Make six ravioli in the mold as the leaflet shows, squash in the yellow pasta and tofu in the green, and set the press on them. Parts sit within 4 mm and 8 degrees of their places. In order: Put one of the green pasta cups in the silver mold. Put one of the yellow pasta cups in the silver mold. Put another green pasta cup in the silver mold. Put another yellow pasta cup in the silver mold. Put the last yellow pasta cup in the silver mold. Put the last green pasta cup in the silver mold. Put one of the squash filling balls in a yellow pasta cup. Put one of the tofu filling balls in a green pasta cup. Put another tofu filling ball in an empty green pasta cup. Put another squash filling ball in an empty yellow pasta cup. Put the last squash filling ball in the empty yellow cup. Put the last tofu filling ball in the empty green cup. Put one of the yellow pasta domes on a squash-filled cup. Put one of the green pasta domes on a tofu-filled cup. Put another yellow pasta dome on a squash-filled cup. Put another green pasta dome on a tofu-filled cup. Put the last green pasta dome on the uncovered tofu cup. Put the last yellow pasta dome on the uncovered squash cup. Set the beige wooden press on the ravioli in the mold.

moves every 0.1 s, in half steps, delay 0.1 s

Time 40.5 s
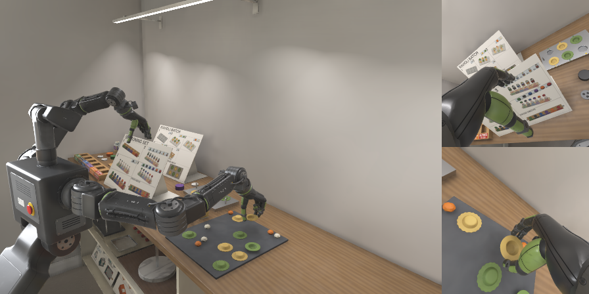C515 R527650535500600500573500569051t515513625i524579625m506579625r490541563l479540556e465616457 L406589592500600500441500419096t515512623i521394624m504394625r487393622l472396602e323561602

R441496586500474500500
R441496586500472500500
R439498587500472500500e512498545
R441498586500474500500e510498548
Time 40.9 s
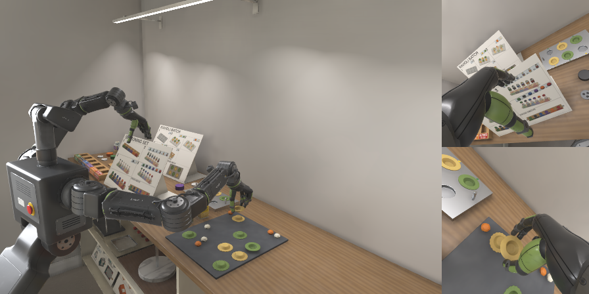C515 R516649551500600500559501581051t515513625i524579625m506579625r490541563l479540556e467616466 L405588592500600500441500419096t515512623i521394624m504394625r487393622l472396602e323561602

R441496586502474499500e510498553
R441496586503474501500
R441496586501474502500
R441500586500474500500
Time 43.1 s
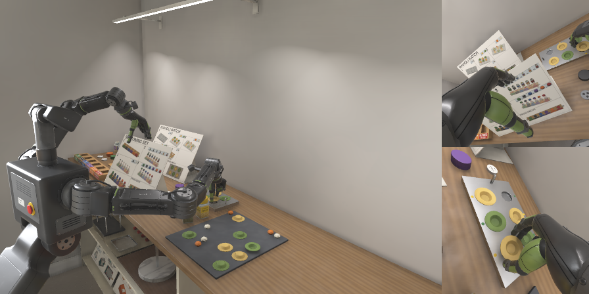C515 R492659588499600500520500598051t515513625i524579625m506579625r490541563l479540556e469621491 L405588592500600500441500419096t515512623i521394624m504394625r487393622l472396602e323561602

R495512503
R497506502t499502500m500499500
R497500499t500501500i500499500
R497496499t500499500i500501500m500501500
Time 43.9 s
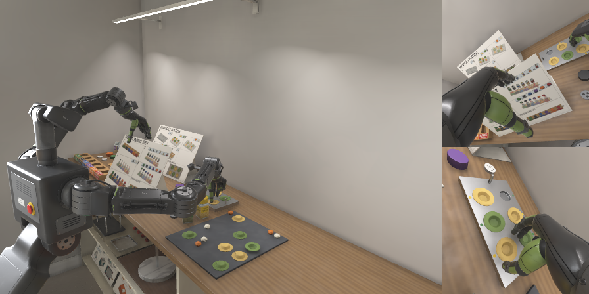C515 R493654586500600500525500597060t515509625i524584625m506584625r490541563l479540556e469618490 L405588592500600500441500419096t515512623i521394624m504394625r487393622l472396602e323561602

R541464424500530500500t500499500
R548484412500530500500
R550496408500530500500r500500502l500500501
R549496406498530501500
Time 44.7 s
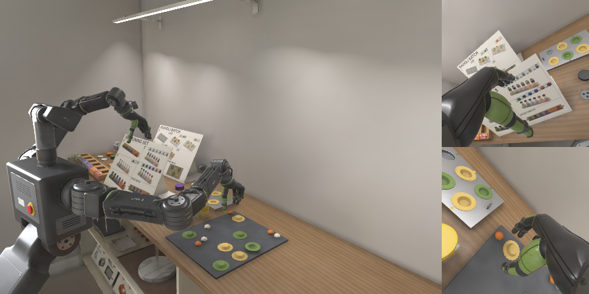C515 R515650545499600500567500574062t515508625i524585625m506585625r491540566l478539560e466616461 L405588592500600500441500419096t515512623i521394624m504394625r487393622l472396602e323561602

R537496402500530500500
R534496402500530500500
R532498401498530501500
R530498400497530499500
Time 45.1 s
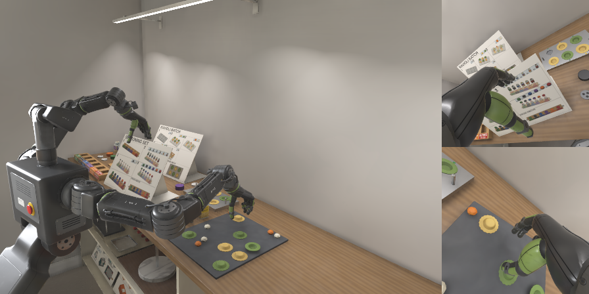C515 R522650527499600501581501559062t515508625i524585625m506585625r491540566l478540560e461615448 L405588592500600500441500419096t515512623i521394624m504394625r487393622l472396602e323561602

R528496399499530498500
R525496398500532500500
R524504401500532500500
R521514408500530500500
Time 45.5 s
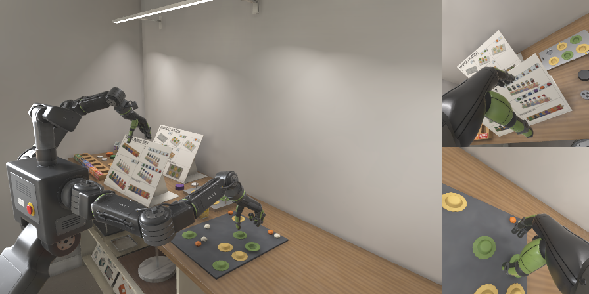C515 R529650505499600501592501538062t515508625i524585625m506585625r491540566l478540560e455614438 L405588592500600500441500419096t515512623i521394624m504394625r487393622l472396602e323561602

R514524436500524500500
R506530468500516500500
R501520490499508498500
hold
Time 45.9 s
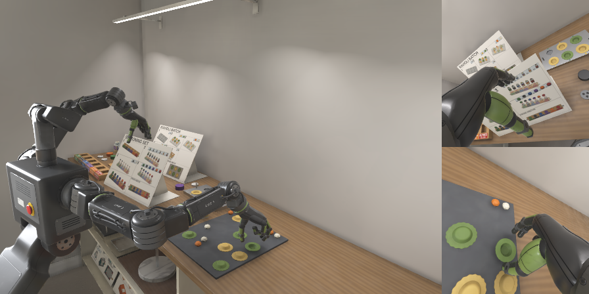C515 R531656496499600501597501526062t515508625i524585625m506585625r491540566l478540560e453614434 L405588592500600500441500419096t515512623i521394624m504394625r487393622l472396602e323562602

hold
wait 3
R497496502
hold
R498496501
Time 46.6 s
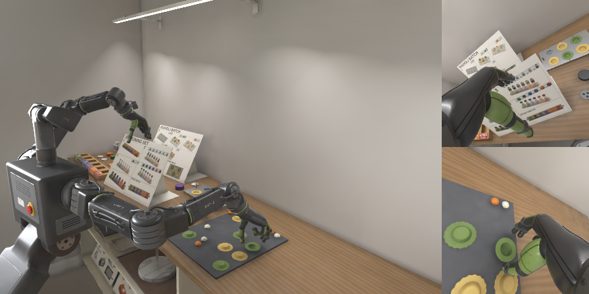C515 R531656496499600501597501526062t515508625i524585625m506585625r491540566l478540560e453614434 L405588592500600500441500419096t515512623i521394624m504394625r487393622l472396602e323561602

hold
hold
R497510499
R497524499
R499528498
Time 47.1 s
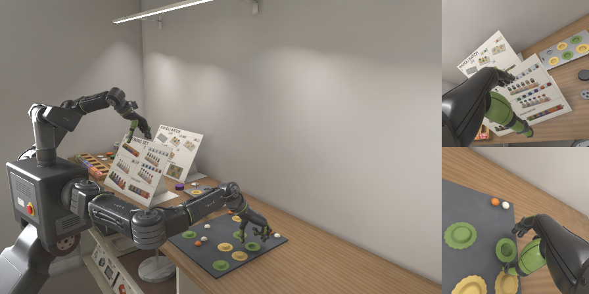C515 R531658496499600501597501526062t515508625i524585625m506585625r491540566l478540560e453614434 L405588592500600500441500419096t515512623i521394624m504394625r487393622l472396602e323561602

R497522499t500505500i500494500m500494500
R497514499t500511500i500488500m500488500
Rt500511500i500488500m500488500
R498500501t500506500m500490500
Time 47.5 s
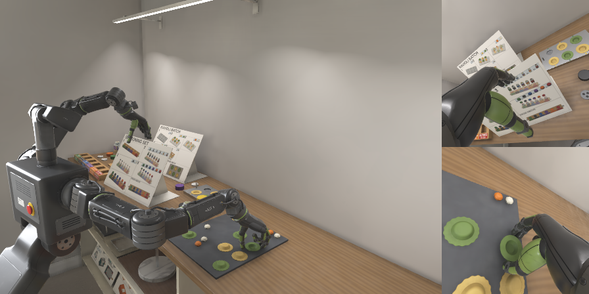C515 R531663496499600501597501526050t515513625i524578626m506578625r491540566l478540560e453614434 L405588592500600500441500419096t515512623i521394624m504394625r487393622l472396602e323561602

Rt500502500i499501500m500501500r500500499l501500499
Rr499500498l501500498
R497496499r499500497
R497484499500498500500t501503499l500500498
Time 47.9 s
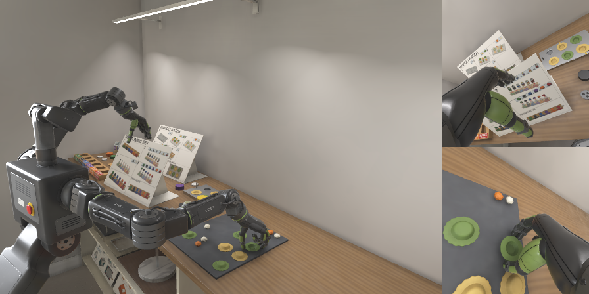C515 R531663496499600501597501526051t515512625i524579626m506579626r490540564l479540558e453614434 L405588592500600500441500419096t515512623i521394624m504394625r487393622l472396602e323561602

R497466502500496500500t501504499i500498499m500498499
R490444518500490500500
R483432540500486500500
R472448568500484500500
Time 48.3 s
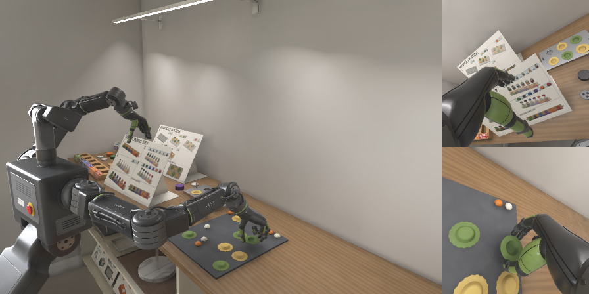C515 R530653500499600501595501532050t515513624i524578625m506578625r490540563l479540557e454614436 L405588592500600500441500419096t515512623i521394624m504394625r487393622l472396602e323561602

R462474593500482500500
R459490607499482498500
R459496607500482500500
R460498604500482500500e529500555 Le502500499
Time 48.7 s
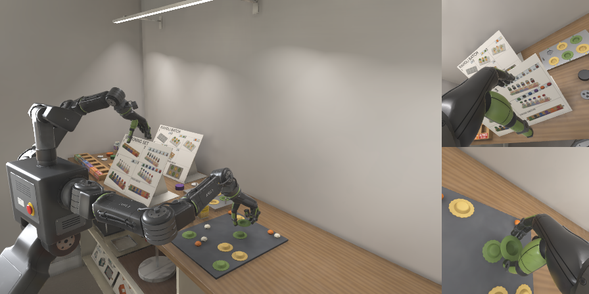C515 R522649521499600500589500545050t515513624i524578625m506578625r490540563l479540557e460615445 L405588592500600500441500419096t515512623i521394624m504394625r487393622l472396602e323561602

R460498604500482500500t499503500i500498500r500501499
R458494605500482500500
R458498605500484500500
R458496605502484499500
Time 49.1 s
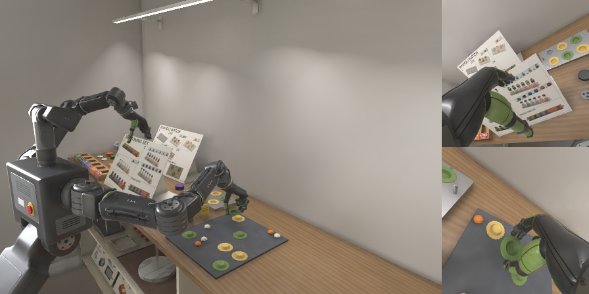C515 R513649544499600500583501556050t514512624i524578625m506578625r490541563l479540557e466616459 L405588592500600500441500419096t515512623i521394624m504394625r487393622l472396602e323561602

R458498605502482499500
R460498604500482500500e516498580
R460496604500482500500e514494584
R458496605502484499500
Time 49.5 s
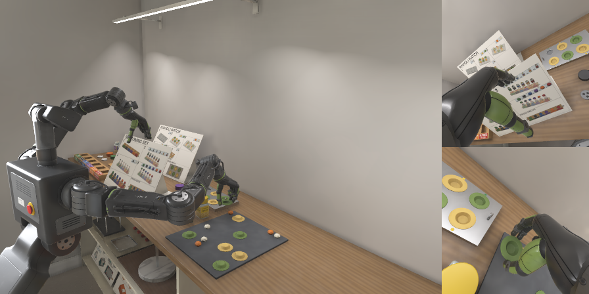C515 R505649567499600499575501566050t514512624i524578625m506578625r490541563l479540557e469615476 L406588592500600500441500419096t515512623i521394624m504394625r487393622l472396602e323561602

R458496605502484499500
R458496605500482500500
R458496605500482500500
R458498605502482499500
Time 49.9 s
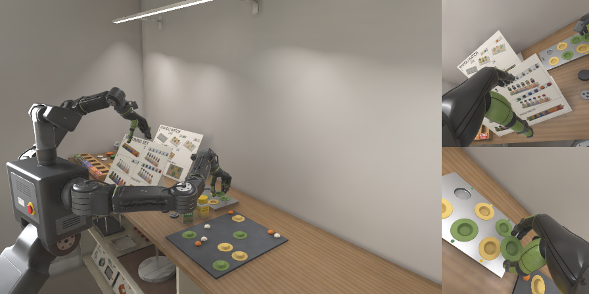C515 R496649590499600499566501576050t514512624i524578625m506578625r490541563l479540557e468615496 L405588592500600500441500419096t515512623i521394624m504394625r487393622l472396602e323561602

R459498603502484499500
R457498604502484499500e467490597 Le503502501
R459498603502482499500
R461506601502482499500
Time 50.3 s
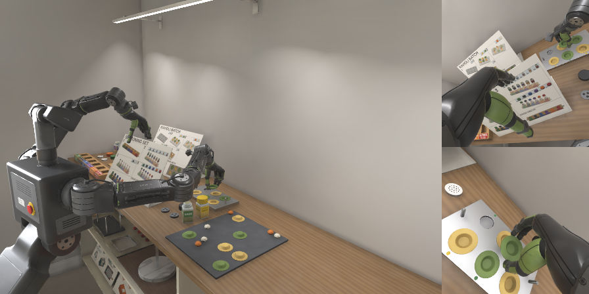C515 R488649612500600499555501583050t514512624i524578625m506578625r490541563l479540557e461614517 L405588592500600500441500419096t515512623i521394624m504394625r487393622l472396602e323561602

R464522595500484500500
R475536564500486500500
R485540529502490499500
R497526507
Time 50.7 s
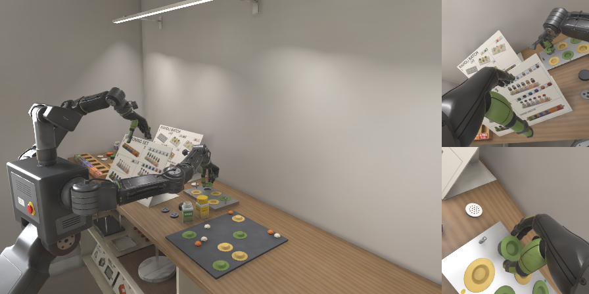C515 R482657627500600499546501589050t514512624i524578625m506578625r490541563l479540557e453616531 L405589592500600500441500419096t515512623i521394624m504394625r487393622l472396602e323561602

hold
hold
hold
hold
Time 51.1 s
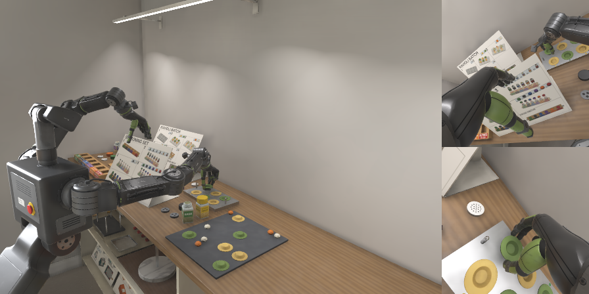C515 R482657627500600500546500589050t514512624i524578625m506578625r490541563l479540557e452617531 L405588592500600500441500419096t515512623i521394624m504394625r487393622l472396602e323561602

Rt501504500m500498500
R498498497
hold
R498498497
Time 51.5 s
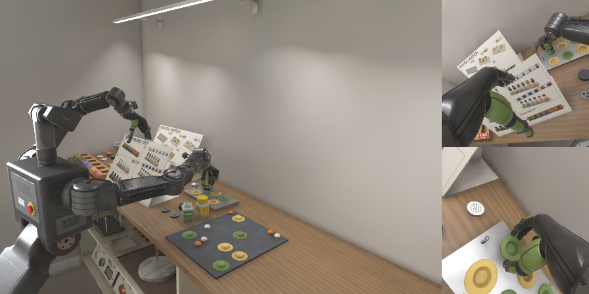C515 R482657627500600500546500589050t515513624i524578625m506578625r490541563l479540557e453617531 L405588592500600500441500419096t515512623i521394624m504394625r487393622l472396602e323561602

hold
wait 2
R496504500
R497512502499498498500
R497512502
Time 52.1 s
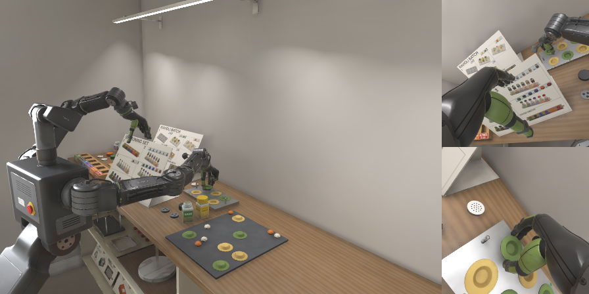C515 R482659627500600499545500589050t515513624i524578625m506578625r490541563l479540557e452618532 L405588592500600500441500419096t515512623i521394624m504394625r487393622l472396602e323561602

R497506499t500502500
R498502497t500501500i500499500m500499500
R498498497t500499500i500501500m500501500
R500484496500502500500t500497500i500504500m500504500
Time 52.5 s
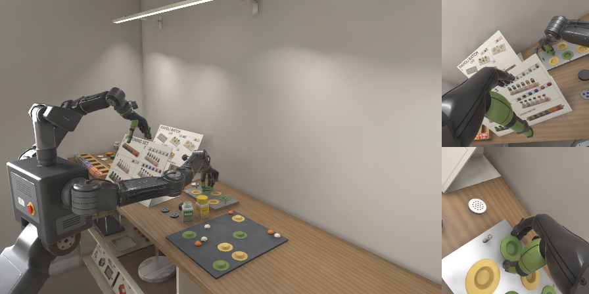C515 R482660627501600499545500589051t515512624i524578625m506578625r490541563l479540557e452619531 L405588592500600500441500419096t515512623i521394624m504394625r487393622l472396602e323561602

R505468490t500503500i499499500m500499500r500499503l500499503
R523462466502506499500t500505500m500497500r500499502l500500501
R543468437502510499500r500500501e539488446
R556480417500512500500t500505500i500496500m500496500r500500501l500500501e544492429
